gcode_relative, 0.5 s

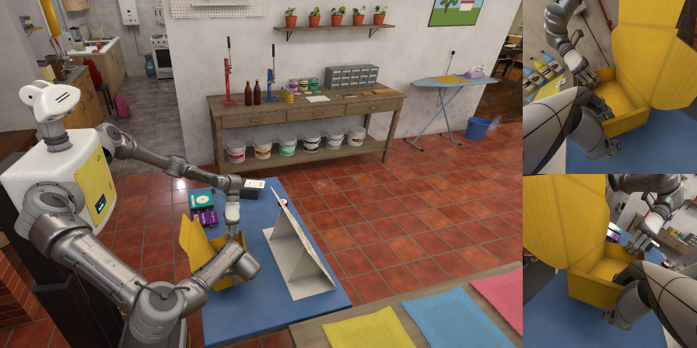R 559 -130 855, -13 0 -99, -6 100 0, 15, tips 16 35 133, 25 66 135, 6 66 133, -11 67 131. L 544 118 875, -12 -1 -99, -5 100 0, 38, tips 14 -24 134, 24 -78 135, 7 -79 135, -12 -79 131. Base. Camera 570 -867 1821, 11 83 -54, 99 -13 0

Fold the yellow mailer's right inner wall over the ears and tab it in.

T1 G91 G1 X-0.2 Y0.6 Z0.2 A0.0 B0.0 C0.0 S12.4
T1 M100 (index) -0.3 -1.5 -0.5
T1 M100 (ring) 0.0 -1.1 -0.2
T2 G91 G1 X16.4 Y37.5 Z36.2 A-5.3 B-6.9 C0.7 S32.6
T2 M100 (index) 0.5 2.0 0.2
T2 M100 (middle) -0.6 3.3 -0.1
T2 M100 (ring) 0.1 2.8 0.0
